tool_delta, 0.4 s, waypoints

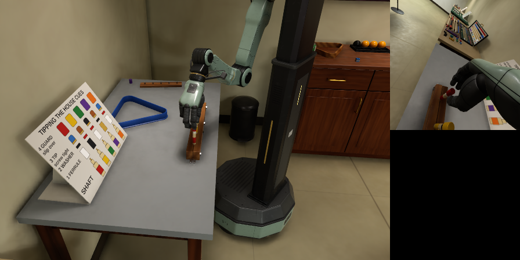R 2 618 984, 0 100 -1, -40 0 -92, 29, tips 19 32 148, 31 80 150, 8 80 149, -14 48 75. Base. Camera 767, 0 55 83, 100 -1 0

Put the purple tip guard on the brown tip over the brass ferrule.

R447464469500500507501t500499500i500500500m500501500r500500503 B500500500
